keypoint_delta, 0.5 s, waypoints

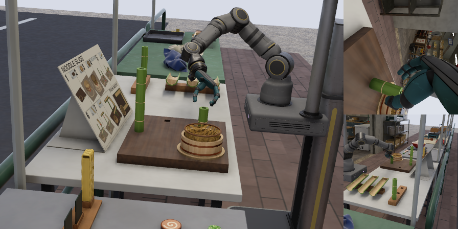R 143 460 1529, -27 70 -66, 93 2 -36, 49, tips 12 9 104, 18 70 105, 4 70 105. Base. Camera 582, 2 32 95, 100 -6 0

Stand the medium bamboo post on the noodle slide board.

R416494610446500600400499528t500500500i499500500m500500500
